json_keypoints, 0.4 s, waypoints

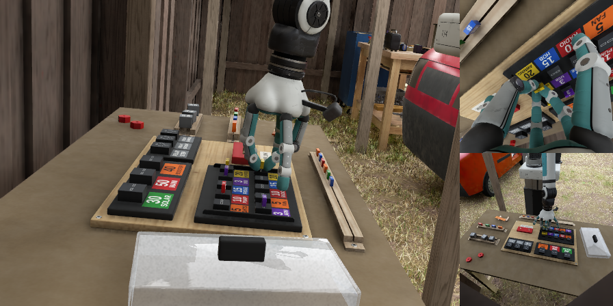R 513 163 905, 14 -1 -99, 99 -4 14, 3, tips 0 -7 144, 89 -29 145, 6 9 146, -6 9 146, -90 -29 145. Base. Camera 592 1028 1153, -3 -96 -26, -100 0 8
{"arm": {"points": [496.7, 163.9, 1024.2, 502.0, 163.6, 903.8, 524.7, 162.7, 906.9], "thumb": [0.0, -6.8, 144.5], "index": [88.9, -29.0, 145.0], "middle": [5.6, 9.2, 146.1], "ring": [-6.1, 9.0, 146.0], "little": [-89.6, -28.8, 145.0]}, "base": [0.0, 0.0, 0.000]}

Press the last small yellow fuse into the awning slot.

{"arm": {"points": [497.2, 164.0, 1023.2, 500.7, 163.7, 902.6, 526.1, 162.6, 906.0], "thumb": [0.0, -8.4, 144.1], "index": [88.9, -29.2, 145.0], "middle": [6.8, 10.4, 145.7], "ring": [-7.1, 10.7, 145.7], "little": [-90.2, -29.0, 144.9]}}
